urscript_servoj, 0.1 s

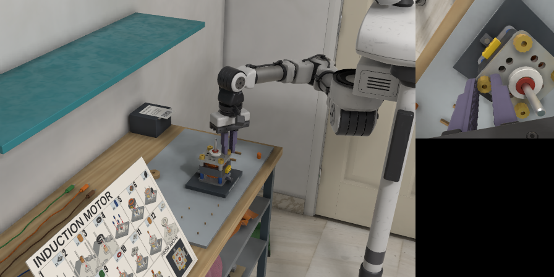R joints 70 87 -83 133 93 -97 -78, 590 -19 938, 0 1 -100, 62 79 1, 16. Torso joints 646. Base. Camera 102 1380 1733, 33 -83 -46, -93 -38 2
servoj([1.2137, 1.5250, -1.4417, 2.3226, 1.6265, -1.6881, -1.3649])
rq_move(219)
set_torso([0.646])
set_base([0.000, 0.000, 0.0000])

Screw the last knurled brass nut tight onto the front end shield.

servoj([1.2147, 1.5270, -1.4515, 2.3248, 1.6177, -1.6801, -0.8410])
rq_move(235)
set_torso([0.649])
